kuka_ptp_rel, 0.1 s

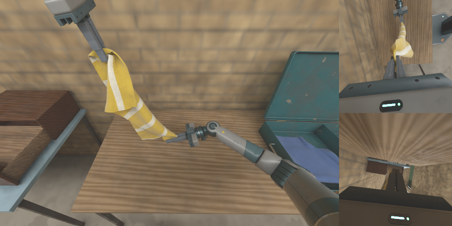R joints 41 33 -58 87 -65 50 -77, 584 7 110, -3 93 -35, -100 -4 -3, 3. L joints 125 43 -91 97 113 -96 -34, 591 221 575, 20 -14 -97, -98 0 -20, 7. Torso joints 773. Base. Head 0 42. Camera 139 0 725, 74 0 -67, 0 -100 0

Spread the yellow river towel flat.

R: PTP_REL {A1 2.14, A2 1.49, A3 -1.04, A4 1.24, A5 -2.26, A6 0.60, A7 3.33}
R: GRIP(0.0)
L: PTP_REL {A1 -1.31, A2 1.50, A3 0.09, A4 -0.15, A5 -0.44, A6 0.94, A7 -1.71}
L: GRIP(6.4)
